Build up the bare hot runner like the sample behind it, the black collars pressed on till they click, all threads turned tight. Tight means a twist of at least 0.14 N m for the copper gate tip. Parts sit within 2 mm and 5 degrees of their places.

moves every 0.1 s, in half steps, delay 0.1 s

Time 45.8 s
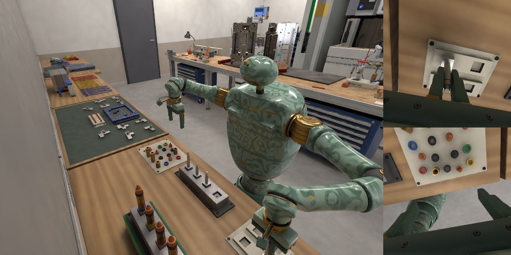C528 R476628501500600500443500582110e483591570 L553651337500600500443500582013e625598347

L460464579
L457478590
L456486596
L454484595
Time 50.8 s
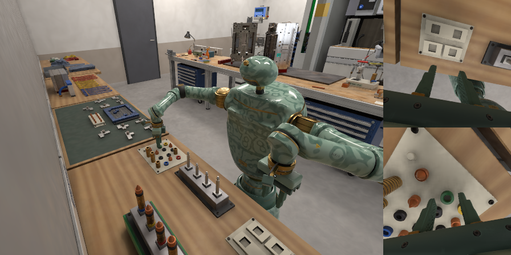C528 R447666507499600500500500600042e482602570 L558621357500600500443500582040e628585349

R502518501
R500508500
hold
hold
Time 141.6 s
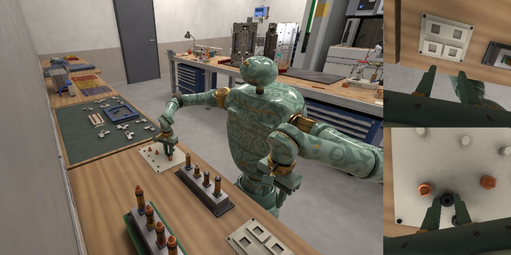C528 R464668486500600500414500551025e476614557 L558621357500600500443500582040e628585349

R537420450
R547424435
R553430427
R554434426501500498500
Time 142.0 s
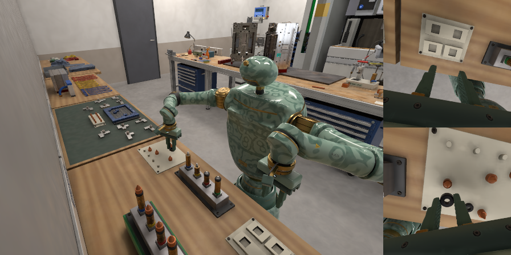C528 R470653476499600499414500551025e471607547 L558621357500600500443500582040e628585349

R554436426
R555438424
R558442421e499454407
R560454417e507462402
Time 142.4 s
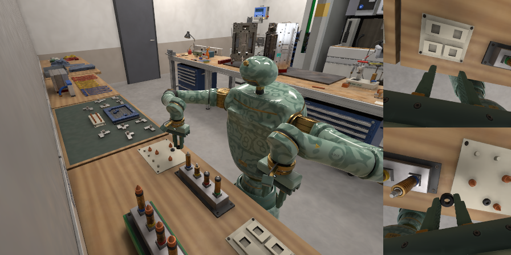C528 R482639459500600500414500551025e467596528 L558621357500600500443500582040e628585349

R562470414e514472400
R563496412e520490397
R560518413e524508402
R549524429e522514426
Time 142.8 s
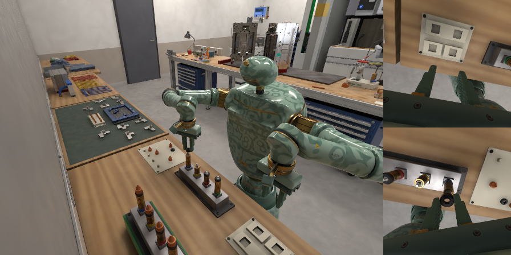C528 R495632440500600501414499551025e470590506 L558621357500600500443500582040e628585349

R536522452e517516451
R519514476
hold
R500500500
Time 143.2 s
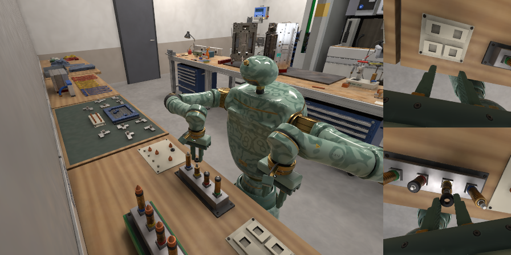C528 R502637429500600500414500551025e474592494 L558621357500600500443500582040e628585349

hold
R500502500
R499514502
R499526502
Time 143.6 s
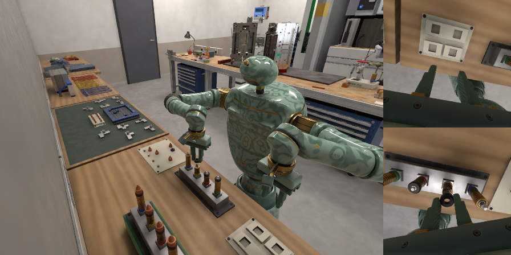C528 R502637429500600500414500551025e474592494 L558621357500600500443500582040e628585349

R499530502
R502524501
R502516501
R502508501500500500510
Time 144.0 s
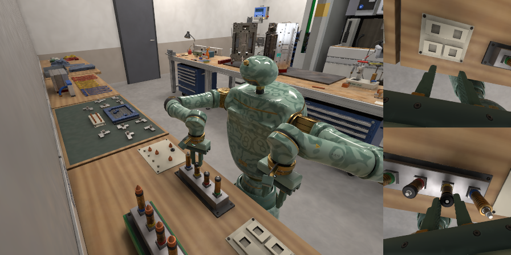C528 R502643429500600500414500551025e474597494 L558621357500600500443500582040e628585349

R500504500500500500506
R500500500
R502490501
R502480501
